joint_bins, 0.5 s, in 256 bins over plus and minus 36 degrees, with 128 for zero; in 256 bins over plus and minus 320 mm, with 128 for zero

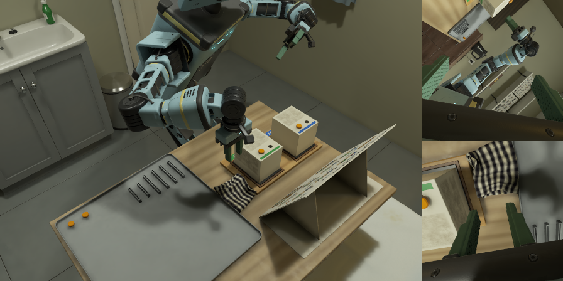R joints 130 75 -86 99 -85 103 43, 468 -471 185, 0 0 -100, -32 -95 0, 36. L joints 87 59 -51 124 -46 45 -107, 417 90 256, -4 -98 -20, 55 -19 81, 110. Torso joints 367. Base. Camera 840 -1192 1029, -38 61 -69, 86 50 -4

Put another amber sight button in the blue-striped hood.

113 197 134 129 117 120 59 83 128 128 128 128 128 128 128 255 128 128 128 128
